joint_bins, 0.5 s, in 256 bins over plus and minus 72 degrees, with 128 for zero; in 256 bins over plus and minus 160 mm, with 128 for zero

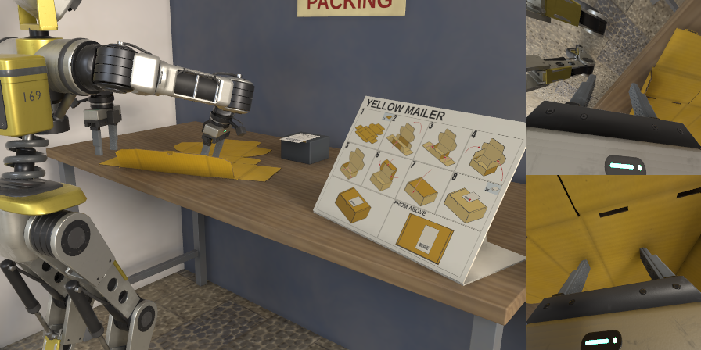R joints 72 34 -84 74 93 -73 -62, 514 -136 17, -5 31 -95, -99 -15 0, 90. L joints 88 24 -99 132 82 -83 27, 258 47 85, 0 0 -100, 99 15 0, 60. Torso joints 386. Base. Camera -803 -1037 438, 84 45 -29, 47 -88 -1

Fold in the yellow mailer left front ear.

128 128 128 128 128 128 128 209 121 131 117 118 115 137 117 146 129 128 128 128
